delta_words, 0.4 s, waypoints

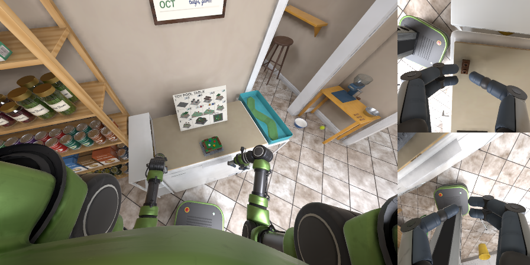R 243 828 271, 0 100 0, 99 0 -13, 15, tips 0 -17 129, 12 16 131, -12 16 131. L -240 907 298, 0 100 0, -29 0 96, 17, tips 0 17 129, 12 -16 131, -12 -16 131. Base. Camera 947, 0 84 54, 100 0 0

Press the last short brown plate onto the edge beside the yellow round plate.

R right 0 open 1t500500500i500500500m500500500 L left 1 down 15 away 1 cw 2 close 2t500498500i500502500m500502500 B500500500
